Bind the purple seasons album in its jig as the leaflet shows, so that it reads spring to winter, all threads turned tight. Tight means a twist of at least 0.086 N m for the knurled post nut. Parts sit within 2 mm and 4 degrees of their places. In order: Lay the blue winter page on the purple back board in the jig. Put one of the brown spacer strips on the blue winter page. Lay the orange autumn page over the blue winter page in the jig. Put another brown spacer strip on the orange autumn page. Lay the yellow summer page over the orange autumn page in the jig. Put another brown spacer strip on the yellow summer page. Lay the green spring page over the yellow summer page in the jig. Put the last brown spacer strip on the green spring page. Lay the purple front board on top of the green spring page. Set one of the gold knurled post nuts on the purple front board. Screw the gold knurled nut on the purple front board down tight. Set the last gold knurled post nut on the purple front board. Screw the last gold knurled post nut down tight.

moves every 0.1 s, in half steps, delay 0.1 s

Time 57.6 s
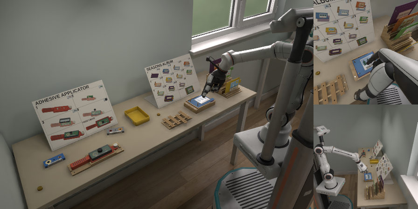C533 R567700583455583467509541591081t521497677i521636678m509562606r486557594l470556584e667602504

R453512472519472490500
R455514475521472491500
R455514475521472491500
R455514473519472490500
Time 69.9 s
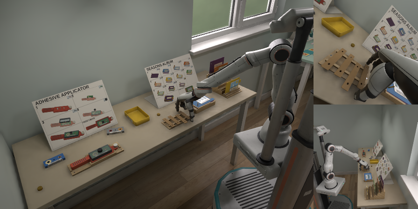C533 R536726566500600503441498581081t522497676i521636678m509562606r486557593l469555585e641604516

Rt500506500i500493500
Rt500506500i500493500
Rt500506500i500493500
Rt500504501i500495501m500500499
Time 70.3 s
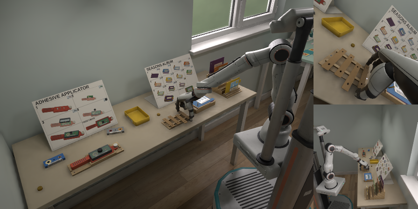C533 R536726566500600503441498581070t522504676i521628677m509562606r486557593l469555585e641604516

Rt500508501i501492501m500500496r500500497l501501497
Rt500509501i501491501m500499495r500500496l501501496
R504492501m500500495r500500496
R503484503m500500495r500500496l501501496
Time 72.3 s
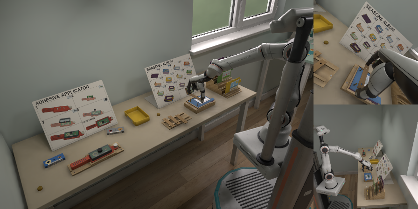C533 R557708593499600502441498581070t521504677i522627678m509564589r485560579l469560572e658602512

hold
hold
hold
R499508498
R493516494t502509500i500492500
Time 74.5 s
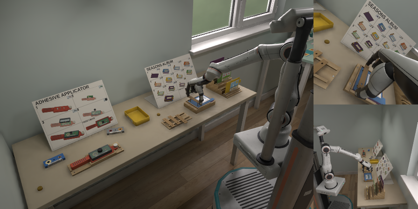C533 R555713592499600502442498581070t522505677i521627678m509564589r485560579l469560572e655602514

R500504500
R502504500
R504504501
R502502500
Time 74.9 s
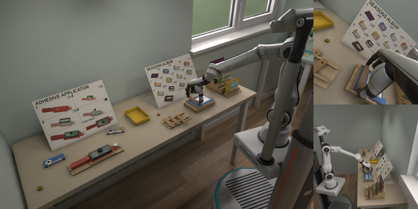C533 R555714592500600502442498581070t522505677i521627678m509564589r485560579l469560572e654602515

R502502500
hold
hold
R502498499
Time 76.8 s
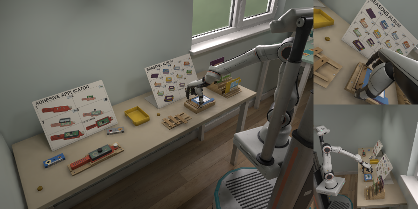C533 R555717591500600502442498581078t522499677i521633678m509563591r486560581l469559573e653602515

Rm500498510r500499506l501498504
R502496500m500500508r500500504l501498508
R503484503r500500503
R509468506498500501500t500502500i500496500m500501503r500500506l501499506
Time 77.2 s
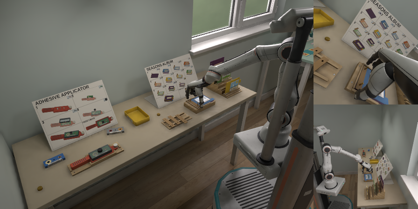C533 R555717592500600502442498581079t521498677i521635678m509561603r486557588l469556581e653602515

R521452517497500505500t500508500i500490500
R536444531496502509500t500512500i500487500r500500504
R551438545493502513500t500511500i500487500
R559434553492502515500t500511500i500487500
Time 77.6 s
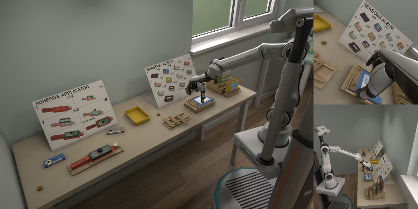C533 R560706597495600500443497582064t521507677i521623678m509562605r486557594l470555585e660602511

R562432558492502515500t500510500i500487500
R564434559492502515500t500510500i500488500
R564436561492502515500t500510500i500488500
R564436561492502515500t500510500i500488500
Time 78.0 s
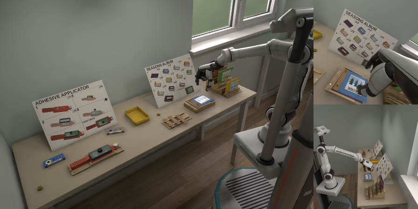C533 R573692609483598494445496583044t521520677i521607678m509562605r486557594l470555585e663602506

R566442561492500515500t500510500i500489500
R569452564492500515500t500510500i500489500
R572466569490502514500t500511500i501489500
R577476574490504516500t500511500i501489500
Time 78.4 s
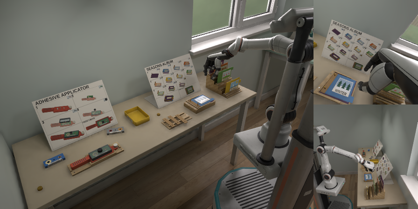C533 R587680623471595488446494584024t521532677i521593678m509562605r486557594l470555585e660602511

R579484574492502517500t500511500i500495500
R581488575492502517500t500511500i500496500
R579488574490502516500t500502499i500496499r500500499l500500499
R577488574490504514500t500501500i500498500r500499500l501500500
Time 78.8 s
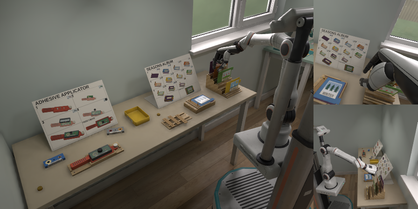C533 R604676639459589482448493585006t521546677i522585678m509562605r486557594l470555585e659603526

R579490574490504514500t500501500l501500500
R579490572492502517500t500506499i500498499m500500499r500500499l500500499
R579490574492502517500t500502500i500501500m499500500r500501500l500501500
R575490574492502517500t500502500i500499500l500501500
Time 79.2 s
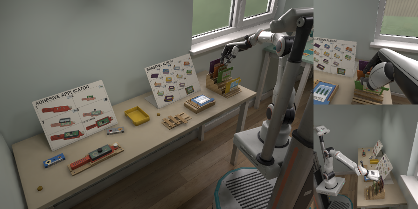C533 R620673655448582477450493587002t522549676i523582677m509562605r486557593l470555584e664608544

R570500570490504518500t500504499i500496499m500500498r500500498l500500498
R563514564489504520500t500501500i500501500m500500501r499500500l500499500
R547528554489504520500m500500501r500500501
R529538542490504516500
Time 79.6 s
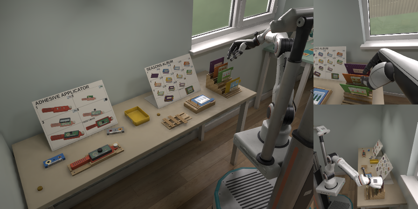C533 R635673670436572472453492588000t521550676i523581677m509562605r486557593l470555584e672619562

R509534523493502511500
R496522507499502506500
R492510498500502502500
hold
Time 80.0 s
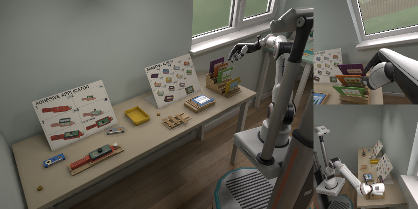C533 R637679675431566470455493589002t521550676i523583678m509562606r486557594l470555584e674624567

R499500498500500500500
hold
hold
R499498498
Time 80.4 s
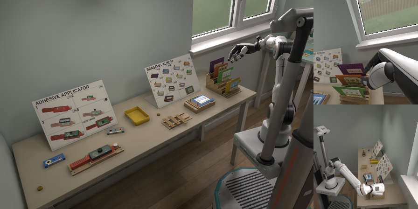C533 R636679674431566470455493589002t521550676i523583678m509562606r486557594l470555584e674624567

hold
hold
R499498498
R497498495
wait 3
R489506495502500500500
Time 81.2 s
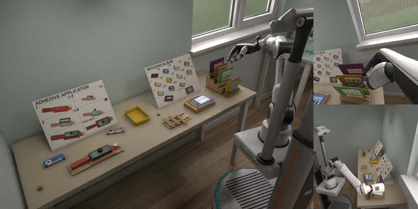C533 R636679674431566470455493589002t521550676i523583678m509562606r486557594l470555584e674623567

R478512491502502499500
R474514488
R480512489
R485514492
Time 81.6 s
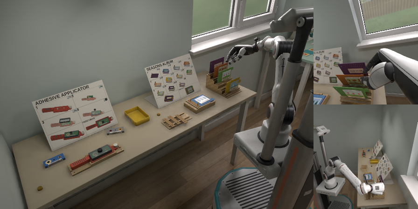C533 R632682673431566471456492589002t521550676i523583678m509562606r486557594l470555584e672621565

R487510495
R493504496
hold
hold
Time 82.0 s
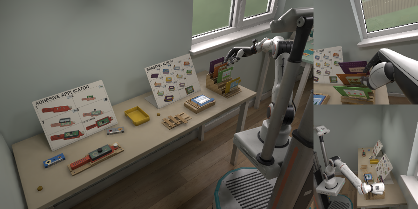C533 R629684672431566471456492589002t521550676i523583678m509562606r486557594l470555584e671621565

Rt500502500i500499500
Rt500504500i500497500
Rt500504500
Rt500504500i500497500
Rt500504500i500497500
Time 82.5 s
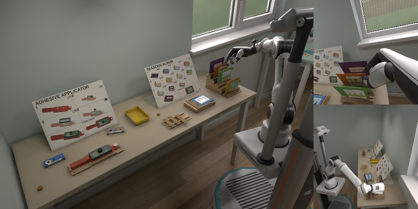C533 R629684672431567471456492589000t522554676i523580678m509562606r486557594l470555584e671621565

Rt500504500
Rt500504500i501497500
Rt500499500i500500501
Rt501512496i502488496m500500498r500500498l501501498
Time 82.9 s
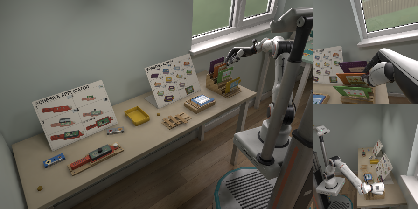C533 R629684672431567471456492589000t522557677i523579678m509562605r486557594l470555584e671621565

Rt502525490i504475489m500499495r500500496l501501496
Rt504534484i506467483r500500496
Ri506469484m500500495r500500496l501501496
Rt504534484i506468484m500500495r500500496l501501496
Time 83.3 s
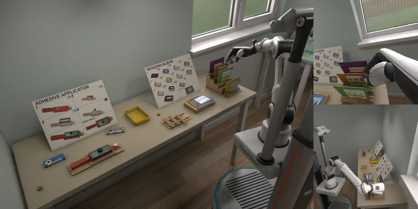C533 R629684672431567471456492589000t522559675i524576677m509561600r486557589l470556580e671621565

Rt503529487i505471486r500500496
Rt504533485i506468484m500500496r499501496l500501497
R499496498502500499500t504536482i506464481m500500496r499501496l500501497
R492486498503498495500t504534484i506467483m500500496r499501496l500501497
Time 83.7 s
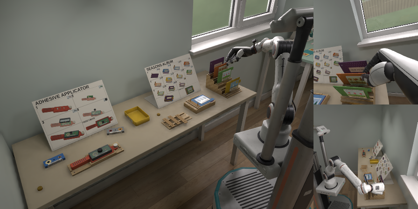C533 R629684672431567472456492589000t522559675i523576677m509562595r486558584l470558576e671621564

R484474496505498489500t503527489i505474488m500500496r500501496l500501497
R481462493509498480500t502520493i503480492m500501496r500501496l500501497
R484456490514498475500t502522491i503479491m500501496r500501497
R491454494517498471500t503526489i505475489m500501497r500502498l500501499
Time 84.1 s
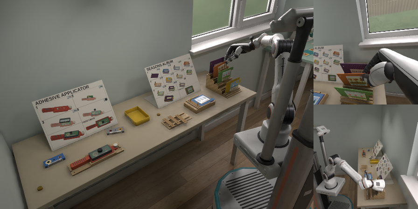C533 R627678671441577475453493588000t522559676i523577678m509563590r486559580l469559572e668617559

R502456500518496467500t504530487i506471486m500501499
R505458503516496467500t504533485i506467484r499502500
R505460503516498467500t505537482i508464481
R495466495518498467500i507464481
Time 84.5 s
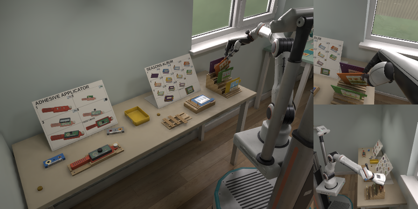C533 R628670673463591485450494586000t522560676i524576677m509564589r486561579l469560572e664613553

R483470486522498468500
R467476474522500468500
R455480465522500468500
R448484459522500468500
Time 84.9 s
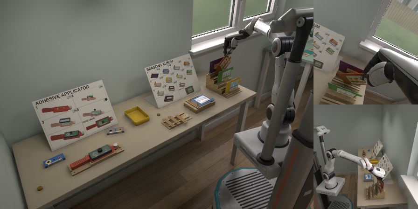C533 R623665669485599500448493585000t522560676i524576677m509564589r485561579l469560572e659607540

R448490459522500468500
R448494459522500470500
R446500458522500470500
R446504458522500468500
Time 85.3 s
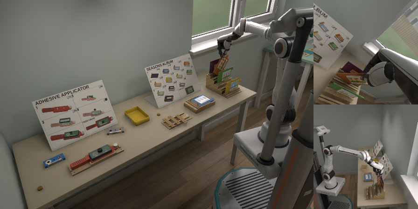C533 R613664662509598516446491584000t522560676i524576677m509564589r485561579l469560572e656603526

R448510459522500468500
R450514459522500470500
R452520462522500470500
R453526464520500470500
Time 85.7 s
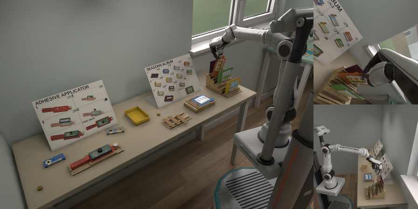C533 R603667654531590532444489582000t522560676i524576677m509564589r485561579l469560572e656602518

R457528467520500470500
R464528471519500474500
R469524476516500477500
R483516486510500486500
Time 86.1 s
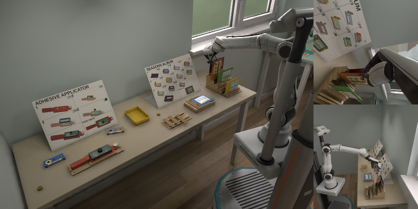C533 R595672648547576544442489581000t522560676i524576677m509564589r485561579l469560572e653602518

R495506495
R502500499
Rt505534484i506466483
Rt504527488i505473487m500501499r500501499l500500499
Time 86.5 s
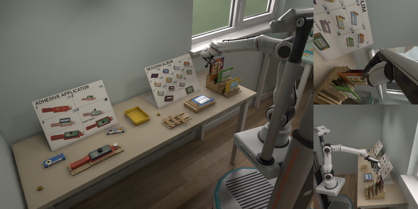C533 R593673648549575546442489580000t522560676i524576677m509564589r485561579l469560572e653602519

Rt503521492i503479491m500501497r500502498l500501498
Rt503515494i503485494m500501498l500500499
Rm500499500l501500500
R504498501r500499501l501499501
R506500501
R506500499
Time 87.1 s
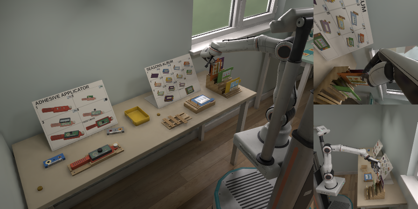C533 R594673648549575545442489580000t522559676i524576677m509564588r486562578l468560571e653602519

hold
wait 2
Rt501510497i501491497m500500501
Rt500502500i500498500m500500501
Rt500499500i500501500m500500499
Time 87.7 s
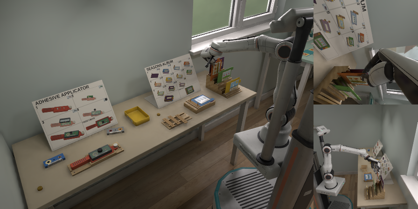C533 R594673648549575545442489580000t522558676i524577678m509564588r486561579l468559571e653602519

Rt500499500i500501500m500500499
Rt500498499i500502499
Rt501498500i500502500
Rt500493500i499506500m500498504r500498503l501498503
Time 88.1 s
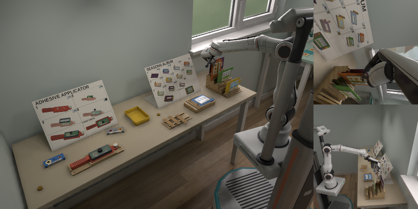C533 R594673648549575545442489580000t522556676i524579677m509564588r486561579l468559571e653602519

Rt500493500m500498510r500498505l501497508
Rm500499507r500497510l501498506
Rt500497500m500500511l501497505
R504498501498500501500r500500505l501499506
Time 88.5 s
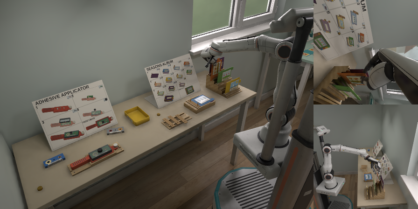C533 R594673648549575545442489580003t522549676i523585678m509562596r486558587l469557578e653602519

R509496506494500507500i499500500m500500507r500500503
R514494510488500516500r500500503
R521490513482500524500t500500501m499500502r500500503l501500502
R525486516479500528500r500499502
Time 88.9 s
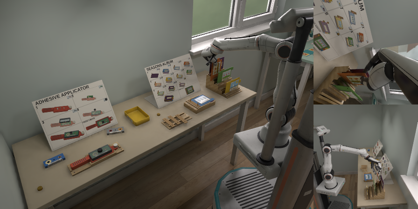C533 R596673649543581540442490581004t522548676i522585678m509562604r486558592l470555584e654602519

R527486517478500530500r500499502
R527488517480500532500m500500501
R527492515480500532500
R525494514480500530500
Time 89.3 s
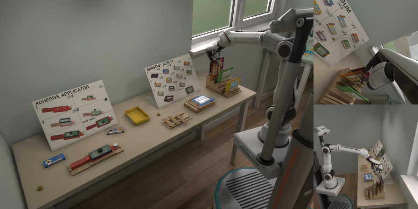C533 R600671652523594526445491583004t522548677i522585678m509562605r486557594l470555585e656602520

R525494516478500530500
R527496517478500532500
R527498517478500532500
R525498516478500530500
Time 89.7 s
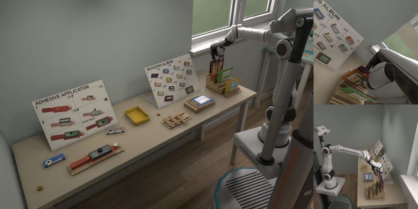C533 R604671655501599510446492584004t522548677i522585678m509562606r486557594l470555585e656603526

R525498516478502530500
R525502516478502530500
R525506514478500530500
R525508516480500530500
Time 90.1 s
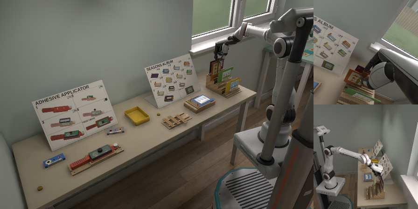C533 R608671658479598494448494585004t522548677i522585678m509562606r486557594l470555585e657605535

R527508517478500532500
R522508511481500526500
R513504505490502516500
R504500499497502505500
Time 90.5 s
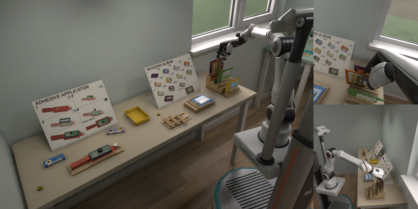C533 R612673661460590481449495586004t522548677i522585678m509562606r486557594l470555585e660608544

R500498498
hold
hold
hold
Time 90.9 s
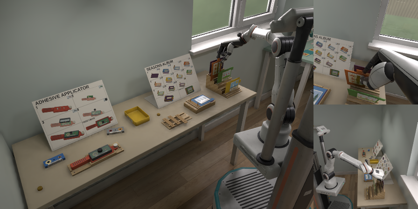C533 R612673661459589481450496586004t522548677i522585678m509562606r486557594l470555585e660608544

hold
hold
hold
R499498496
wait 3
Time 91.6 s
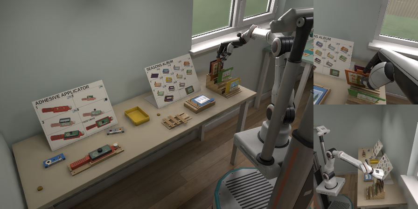C533 R612673661459589481450496586004t522548677i522585678m509562606r486557594l470555585e660608544

R499504496
R496510493
R494512492
R496510493500498500500
R499506494
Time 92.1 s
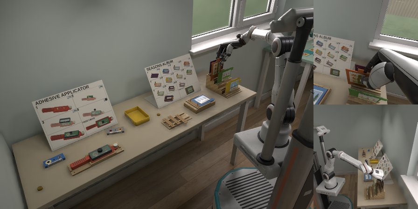C533 R611675660459589481450496586004t522548677i522585678m509562606r486557594l470555585e660608543

R501502496
R500498498
Rt499503500i500498500
Rt500506500i501496501
